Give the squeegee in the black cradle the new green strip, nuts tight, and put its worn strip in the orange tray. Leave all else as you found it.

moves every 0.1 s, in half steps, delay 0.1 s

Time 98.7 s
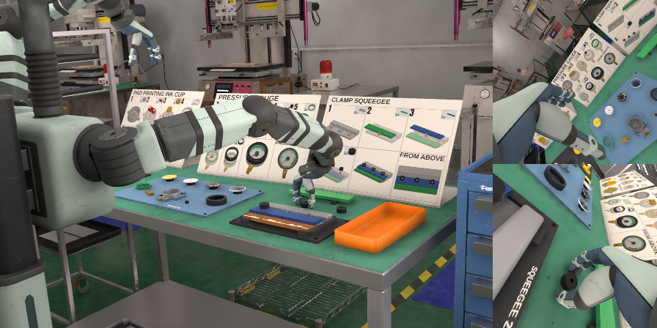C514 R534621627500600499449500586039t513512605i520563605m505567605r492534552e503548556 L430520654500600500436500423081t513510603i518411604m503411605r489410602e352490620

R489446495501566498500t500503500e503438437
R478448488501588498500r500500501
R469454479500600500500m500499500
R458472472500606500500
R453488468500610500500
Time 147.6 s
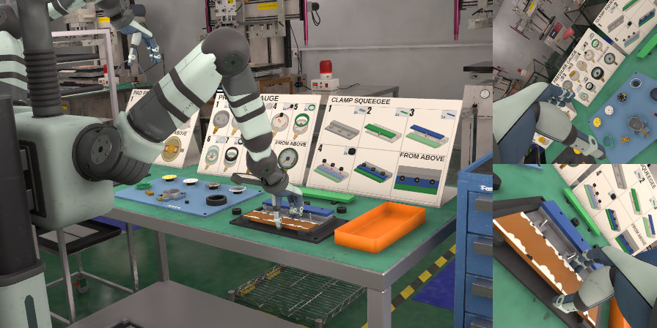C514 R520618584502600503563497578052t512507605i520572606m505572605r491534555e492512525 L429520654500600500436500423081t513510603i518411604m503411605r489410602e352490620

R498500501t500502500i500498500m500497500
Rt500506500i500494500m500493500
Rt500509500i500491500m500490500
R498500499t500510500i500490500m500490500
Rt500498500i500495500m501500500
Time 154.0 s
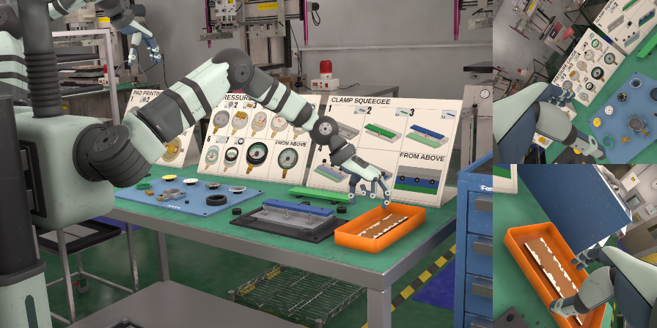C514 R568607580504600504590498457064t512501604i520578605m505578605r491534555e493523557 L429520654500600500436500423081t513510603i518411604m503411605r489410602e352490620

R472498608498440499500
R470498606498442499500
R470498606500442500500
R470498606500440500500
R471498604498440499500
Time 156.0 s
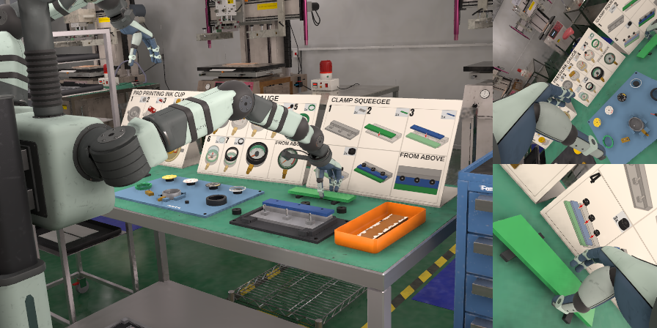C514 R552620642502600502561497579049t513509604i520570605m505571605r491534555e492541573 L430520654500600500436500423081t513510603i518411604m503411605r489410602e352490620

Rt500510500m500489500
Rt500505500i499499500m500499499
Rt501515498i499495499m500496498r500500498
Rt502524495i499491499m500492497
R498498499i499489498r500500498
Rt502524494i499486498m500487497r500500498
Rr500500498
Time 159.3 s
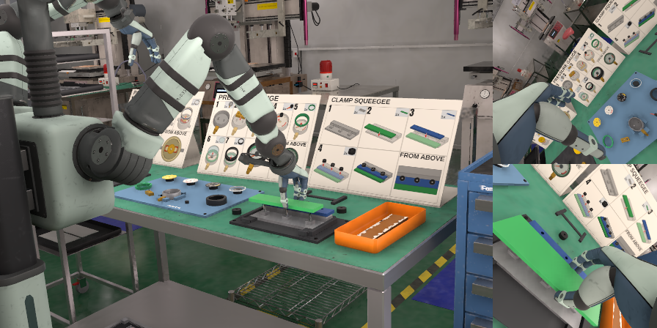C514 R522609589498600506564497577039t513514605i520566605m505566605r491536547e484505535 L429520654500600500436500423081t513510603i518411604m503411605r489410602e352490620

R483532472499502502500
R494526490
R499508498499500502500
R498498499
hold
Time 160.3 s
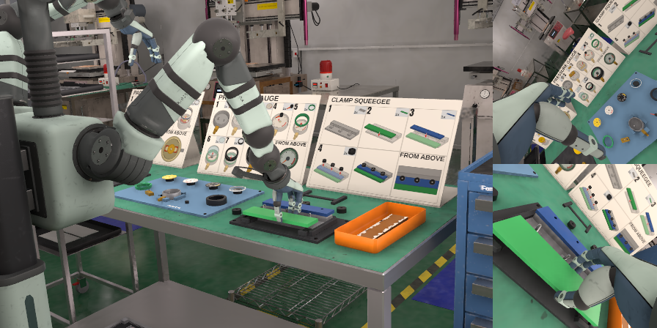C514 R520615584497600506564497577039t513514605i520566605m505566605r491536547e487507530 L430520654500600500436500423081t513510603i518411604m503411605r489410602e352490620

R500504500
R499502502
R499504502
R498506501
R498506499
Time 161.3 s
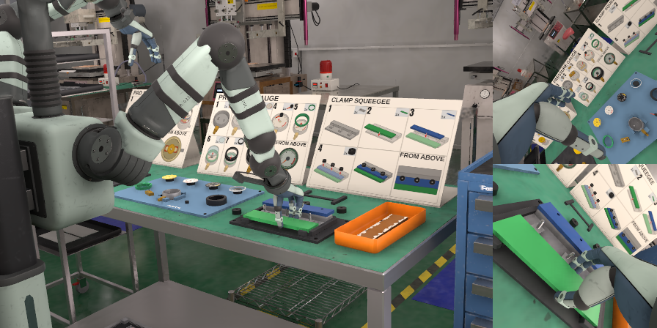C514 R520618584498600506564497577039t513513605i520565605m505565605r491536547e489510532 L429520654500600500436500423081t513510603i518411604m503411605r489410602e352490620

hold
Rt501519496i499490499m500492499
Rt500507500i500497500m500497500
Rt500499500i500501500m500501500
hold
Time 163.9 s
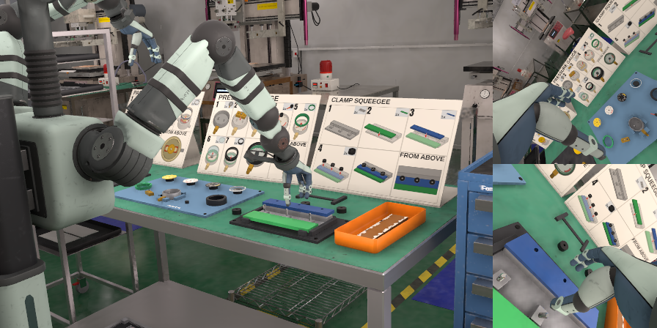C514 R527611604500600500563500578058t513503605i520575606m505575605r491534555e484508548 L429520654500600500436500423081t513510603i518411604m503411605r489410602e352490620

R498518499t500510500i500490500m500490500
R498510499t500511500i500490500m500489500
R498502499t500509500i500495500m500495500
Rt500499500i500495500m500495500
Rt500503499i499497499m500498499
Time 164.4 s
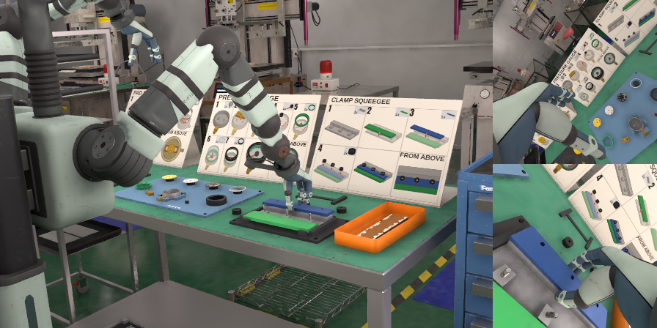C514 R527615604500600500563500578034t513515605i520563606m505562606r491534555e486511550 L429520654500600500436500423081t513510603i518411604m503411605r489410602e352490620

Rt500507499i499495499m500496499r500500499
Rt501511498i499494499m500495498r500500497
Rt501512498m500495499
Rt501513498i500494499m500494499r500500498
R498494499t501514497i500493498m500493498r500501498
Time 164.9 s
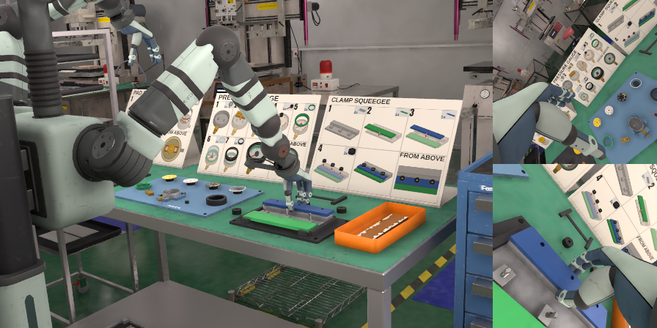C514 R527615604500600500563500578032t513516604i520560605m505560605r491534552e486511550 L429520654500600500436500423081t513510603i518411604m503411605r489410602e352490620

R498490499t501515497i499492498m499492498
R498484499t501516496i499491498m499491497r500501498
R498480499t501517496
R496476499t501519496i499490498m500491497r500500498
R496474499
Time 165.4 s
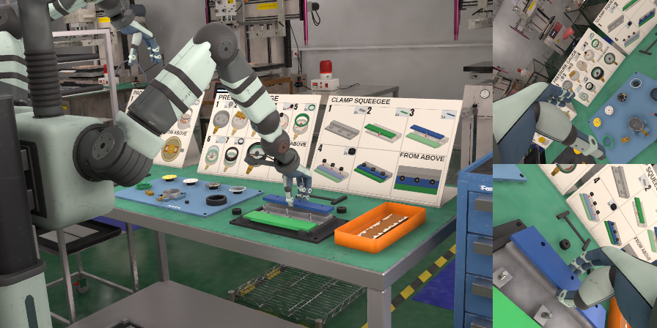C514 R527612604500600500563500578031t513516604i520560605m505560605r491535550e485509549 L430520654500600500436500423081t513510603i518411604m503411605r489410602e352490620

R498482499t501521495m500490497r500501499
Rt502522494i499489497m500489496r500501499
hold
hold
R481496478
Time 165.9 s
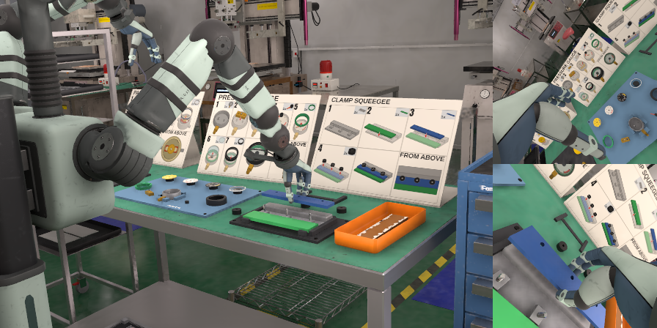C514 R527609604500600500563500578030t512516604i520559605m506560605r491536548e484508548 L430520654500600500436500423081t513510603i518411604m503411605r489410602e352490620

R462494456499502498500t502521495i498490498r500500499
R454494448499502496500t502520496m499490497
R460496451499502496500t502519496i499491498
R475502470t502517496m499491497
R491508489t501515497i499492499m499492498
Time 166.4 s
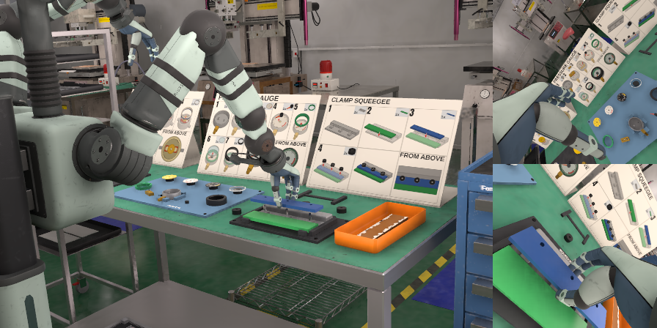C514 R519609593503600500564498577031t513516605i520559605m505559605r491536547e480503542 L429520654500600500436500423081t513510603i518411604m503411605r489410602e352490620

Rt501513498i499493499m500493498
hold
Rt501512498i499494499m500494498
Rt501511498i500495499m499495498
R498498499t501509499i500496499
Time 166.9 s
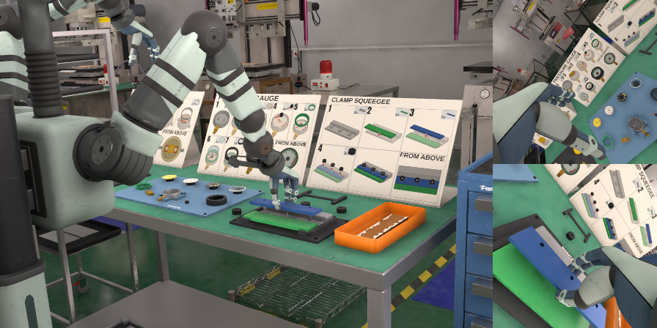C514 R519610593503600499564499577031t513515605i520559606m505559606r491536547e480503542 L430520654500600500436500423081t513510603i518411604m503411605r489410602e352490620

R498502499501500502500m500496499
R498504499t501510498i499495499m500495499
R499504498502500501500t501514497i499494498m500494498
R498504499
R498506499t501515497i499493499m500493498
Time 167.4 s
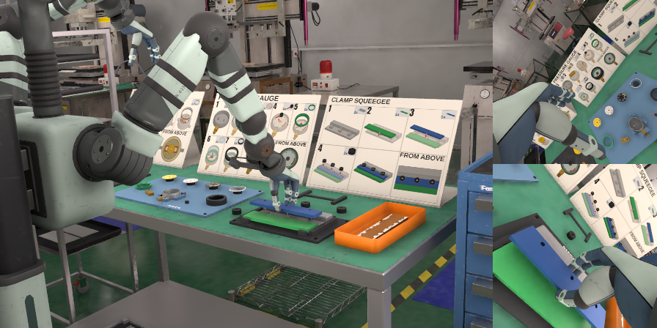C514 R519611593502600501564499577031t513516605i520560605m505560606r491536547e482504541 L430520654500600500436500423081t513510603i518411604m503411605r489410602e352490620

R498506499t501520495i499490498m500490497
Rt501523494i499489497m500489496
Rt501522494
Rt501520495i499490497m499490496
Rt502519496i499491498
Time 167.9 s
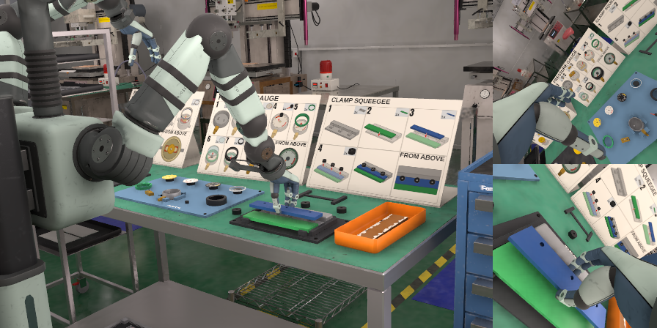C514 R519613593502600501564499577030t513516604i520559605m506559605r491536547e483505542 L430520654500600500436500423081t513510603i518411604m503411605r489410602e352490620

Rm499491497
R498502499498500499500t502518496i499492498
R498508499496502501500m500492497
R498512499t501517496
R498512499i499493499
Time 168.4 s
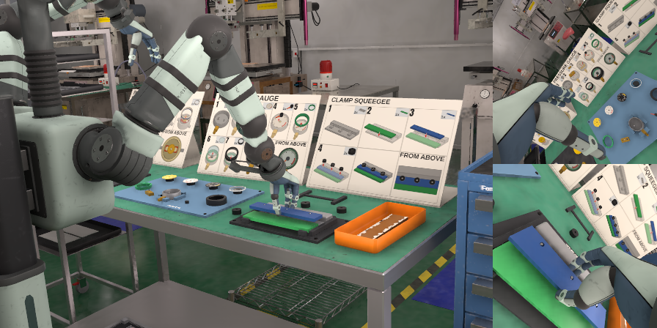C514 R519614593501600499564500577031t513516605i520559605m505559605r491536547e483505543 L429520654500600500436500423081t513510603i518411604m503411605r489410602e352490620

R498508499
R498504499t501519496i499491498m499491497
hold
hold
hold
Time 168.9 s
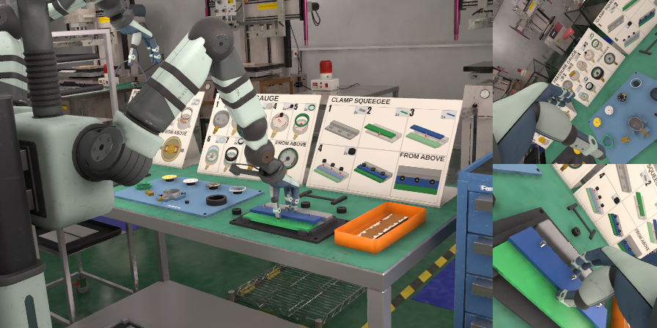C514 R519616593501600499564500576031t512516605i520559605m505559605r491536547e484507545 L429520654500600500436500423081t513510603i518411604m503411605r489410602e352490620

R499502498t501509498i499496499m500495498
Rt501500500i500501500m501500500
Rt500499500m500501500
hold
Rt500499500i500501500m499501500
Rt500498500m500501500
R497496497t500494500i500505500m500505500
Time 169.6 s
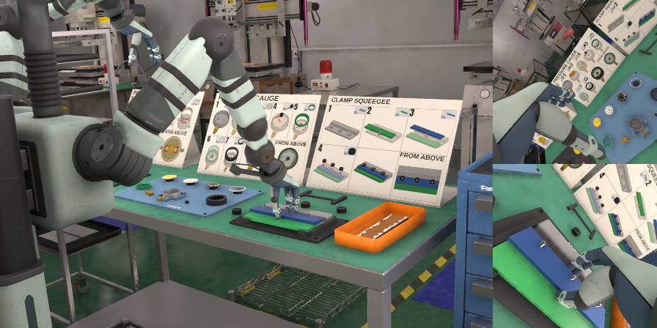C514 R519616593501600499564500577034t512515604i520561606m505562606r491536547e484507545 L429520654500600500436500423081t513510603i518411604m503411605r489410602e352490620

R497490497t500493500i500507500m500506500r500499504
R498480499t500496500i500505500
R495472503t500501500r500499505
R477462516r500499504
R454458537r500499504
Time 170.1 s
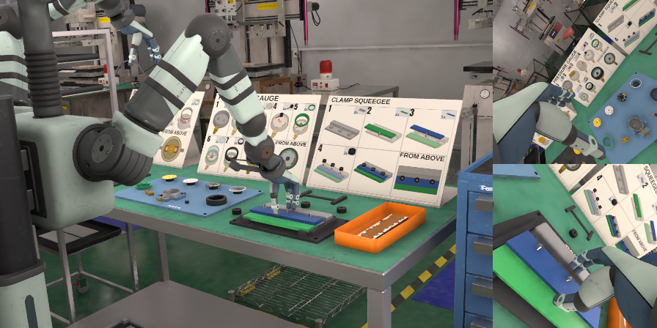C514 R519612593501600499565500576046t512509604i520568606m505568606r491535551e482504543 L430520654500600500436500423081t513510603i518411604m503411605r489410602e352490620

R432470558
R416488572500498500500
R410498577
R413502575
R421514567502500501500
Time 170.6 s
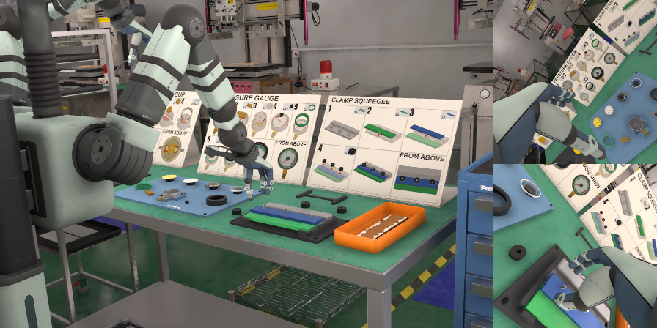C514 R501607608501600499564500577044t512511604i520568606m505568606r491534555e467499556 L429520654500600500436500423081t513510603i518411604m503411605r489410602e352490620

R432530556
R460542532502498501500
R485544510
R498528499
hold
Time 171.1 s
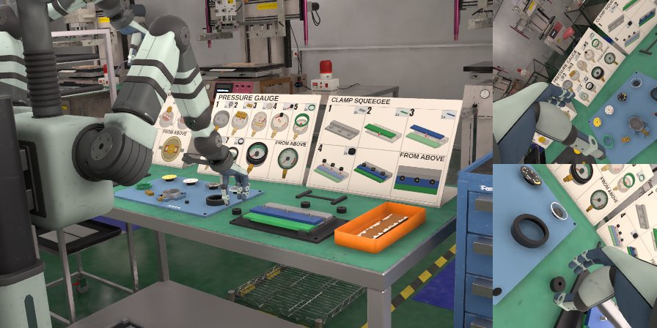C514 R487615620501600499563500578044t512511604i520568606m505568606r491534555e460504571 L429520655500600500436500423081t513510603i518411604m503411605r489410602e352490620

hold
hold
hold
hold
R501500498
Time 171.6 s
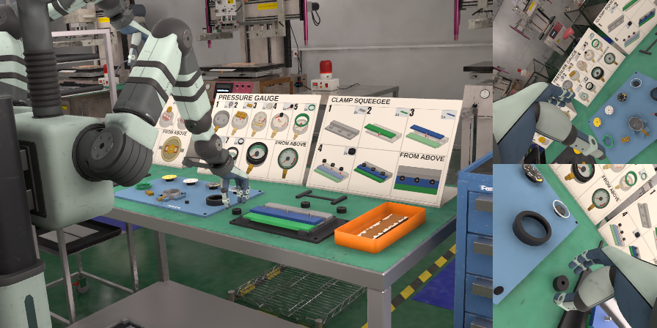C514 R487616620501600500563500578044t512511604i520568606m505568606r491534555e460505572 L429520654500600500436500423081t513510603i518411604m503411605r489410602e352490620

R502500499
hold
hold
hold
R499512498t500504500i500496500m500496500
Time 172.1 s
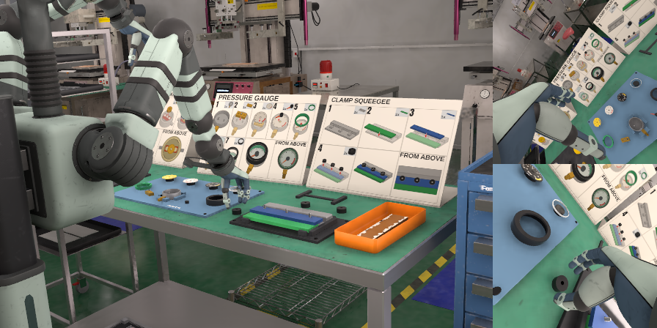C514 R487616620501600500563500578044t512511604i520568606m505568606r491534555e461505572 L429520654500600500436500423081t513510603i518411604m503411605r489410602e352490620

R499524498t500507500i500493500m500492500
R498524499t500510500i500490500m500490500
R498518499t500510500i500494500m500494500
Rt500504500i500494500m500494500
R499502498t500503500
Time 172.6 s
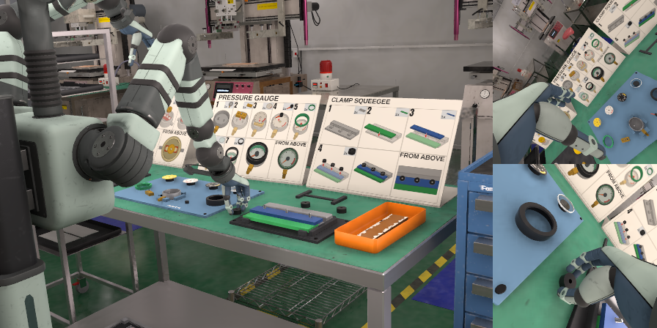C514 R487622620501600500563500578024t513521605i520558606m505558606r491534555e462509575 L429520655500600500436500423081t513510603i518411604m503411605r489410602e352490620

Rt500503499i499497499m500498499
Rt501509498i499496499m500496498r500500498
Rt501508498i499497499m500497498
Rt501508498m500496498r500500497
R499494498t500510497i499496498m500495498
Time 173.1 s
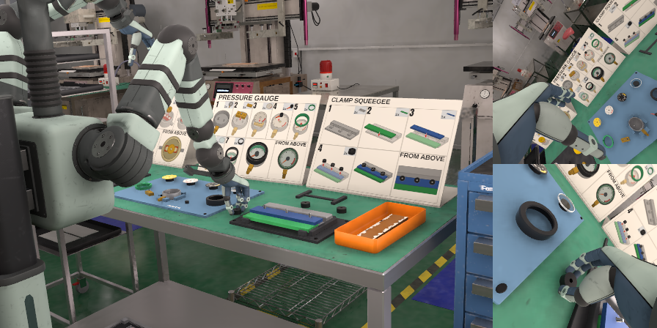C514 R487622620501600500563500578020t513523604i520555605m505556605r491534554e463509575 L429520654500600500436500423081t513510603i518411604m503411605r489410602e352490620

R499488498i499495498m500494498r500500498
R498478499t500511497i499494498m500493498r500500498
R498470499i500494499r500500498
R501478498r500501498
hold
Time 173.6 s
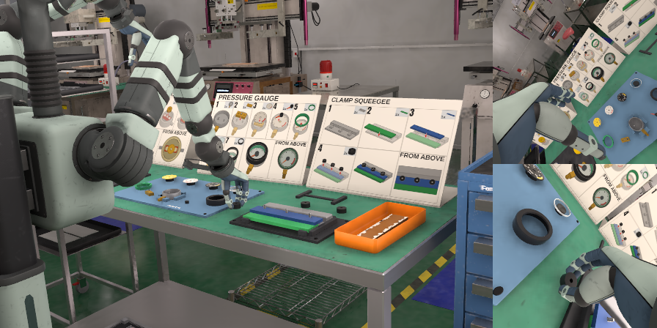C514 R487617620501600500563500578019t513524604i520554605m505556605r491534550e461506573 L429520654500600500436500423081t513510603i518411604m503411605r489410602e352490620

R501498498r500501498
hold
R498496499500496500500
R499492498500470500500r500501499
R501486496499440502500
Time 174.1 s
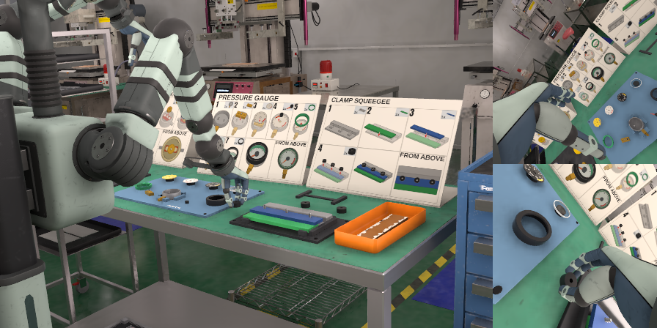C514 R487616620501600499560500580019t512523604i520554605m505556605r491535548e461505572 L429520655500600500436500423081t513510603i518411604m503411605r489410602e352490620

R504478495499416502500t501512497r500501499
R504472493502404501500t501513497
R509470490502396501500t501515496i499493498m500492497
R514470485500388500500t501516495m500491497
R522476479500384500500
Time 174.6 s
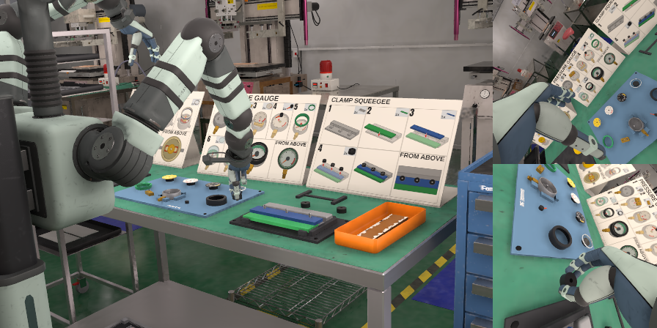C514 R489610619500600499481501598018t513524604i521554605m505556605r491536547e478506556 L430520654500600500436500423081t513510603i518411604m503411605r489410602e352490620

R527486476499384502500t501515495i498493498m500492497
R530494473499384502500
R530498473500384500500t502514496
R530498473500384500500
R528498475498384499500
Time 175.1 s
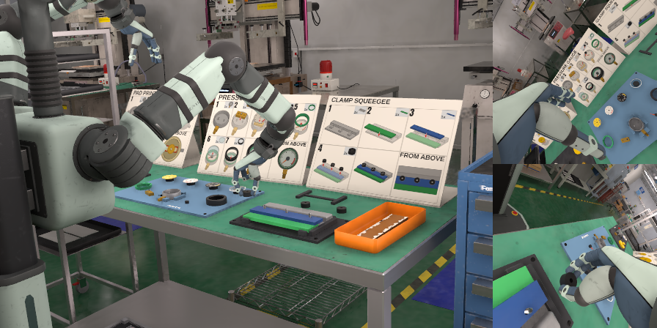C514 R496607613500600500405500530018t513524604i520554605m505556605r491536547e489519559 L430520654500600500436500423081t513510603i518411604m503411605r489410602e352490620

R528500475498386499500
R525500476498386499500
R525500476498384499500
R522500479500386500500e465524557
R515502483500398500500e450508559
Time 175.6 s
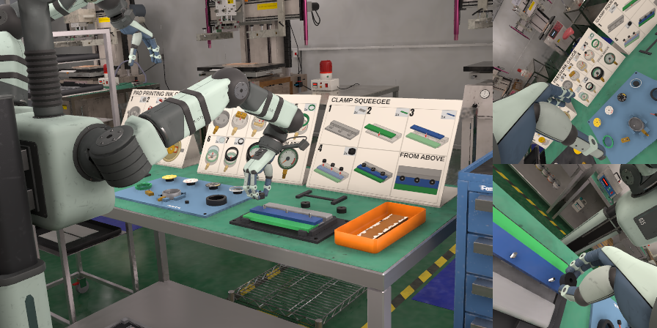C514 R505608607500600500428500430018t513524604i520554605m505556605r491536547e490534572 L430520654500600500436500423081t513510603i518411604m503411605r489410602e352490620

R510504488498414499500e434504565
R504506493498446499500t500512497i499494499m500493498e447506549
R499508496500478500500t500511497i499495499m500494498e472506525
Rt500509498i500496499m500495499
hold
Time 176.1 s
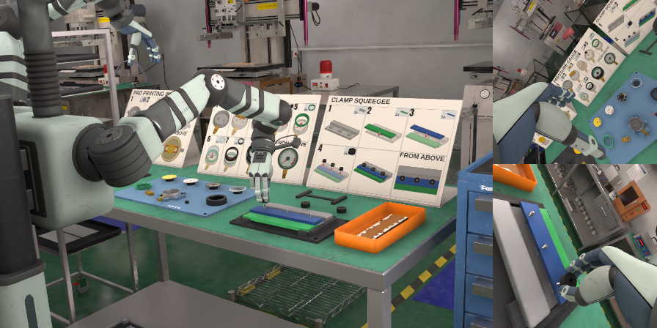C514 R507609605499600500474500403019t513523604i520554605m505556605r491536547e477535585 L429520655500600500436500423081t513510603i518411604m503411605r489410602e352490620

Rt500508498i500497499
Rt500507498m500496498
Rt500506498i499498499
hold
R497500497t501508498i499497499
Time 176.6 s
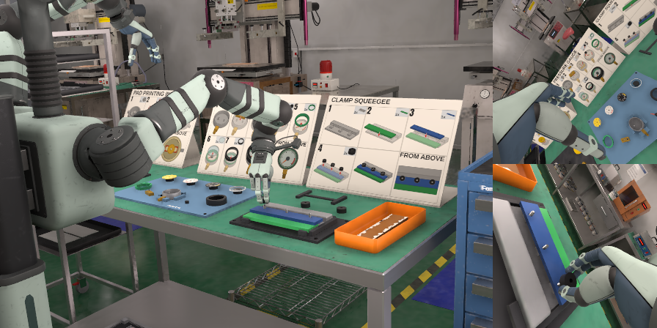C514 R507610605499600500474500404019t512523604i520554605m506556605r491536547e477535585 L429520654500600500436500423081t513510603i518411604m503411605r489410602e352490620

Rt501511497i499495499m499494498
R497500497t501512497
hold
hold
R497504497
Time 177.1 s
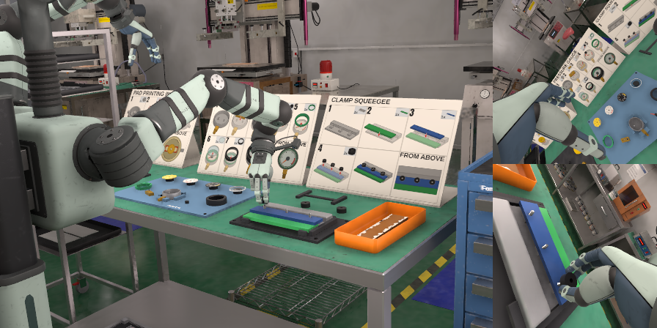C514 R507610605499600500474500404019t512524604i520554605m504556605r491536547e476535586 L429520654500600500436500423081t513510603i518411604m503411605r489410602e352490620

R497506497501500498500
R497508497e492502508
R499506498e492500506
R499506498500500500500e497504503
R499508498t501513497i499493498m500493498e499504502
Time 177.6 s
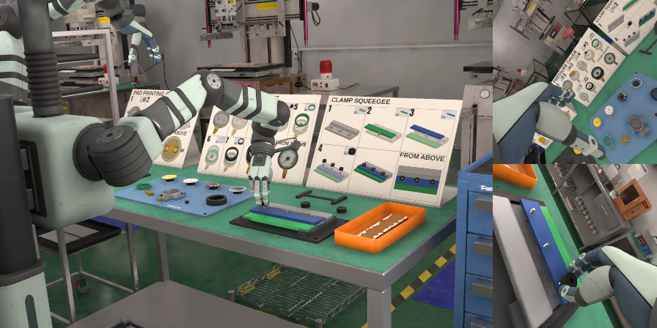C514 R507611605500600500473500404018t512524604i520554605m504556605r491536547e475535587 L429520654500600500436500423081t513510603i518411604m503411605r489410602e352490620

Rt501515496m500492498
Rt502517495i499492497m500491497
Rt501514496i499494498m500493497
Rt501511497i499496499m501495498
Rt500509498i499497499m501497499
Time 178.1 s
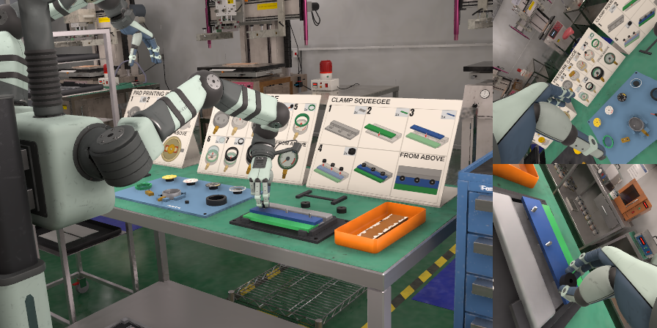C514 R507613605500600500473500404018t513523604i520553605m504555605r491536547e474536588 L430521655500600500436500423081t513510603i518411604m503411605r489410602e352490620

R497500497
R499502498500504500500t500511497m500496498
R499502498500516500500t500510498m500496499
R499502496500534500500
R497502495500568500500t501513496i499495499m500494498
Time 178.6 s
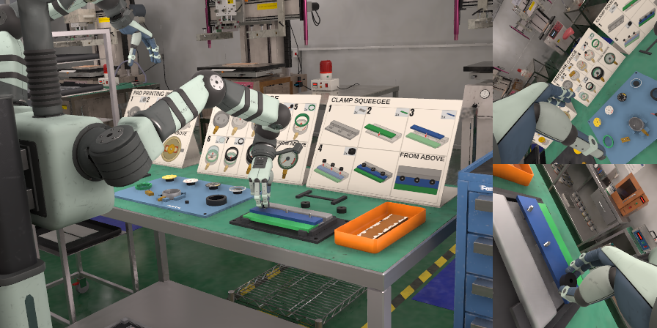C514 R507613605500600500466500406019t512523604i520554605m505556605r491536547e476536586 L429520654500600500436500423081t513510603i518411604m503411605r489410602e352490620

R497502495500600500500t502515496
R497502495500614500500i499495499m499493498
R495502495501618498500m499494498
R495502496501618498500t503513496m500494498
R494502498502618501500i500496499
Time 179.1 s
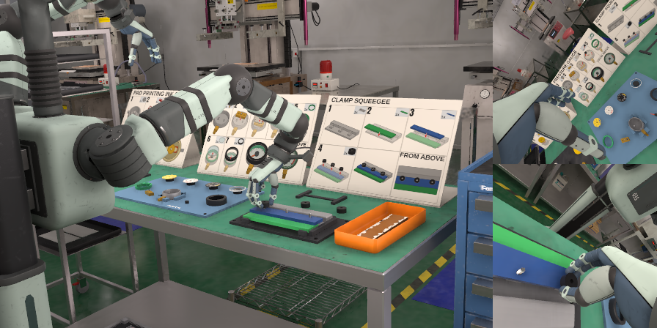C514 R506613604501600499404501473018t511523604i520553605m504555605r491536547e492532568 L430520654500600500436500423081t513510603i518411604m503411605r489410602e352490620

R494502498502618501500t503512497m500495498
R496502499500618500500
R496502499500620500500
R496502499500618500500e491456429
R496502499500616500500t503514497
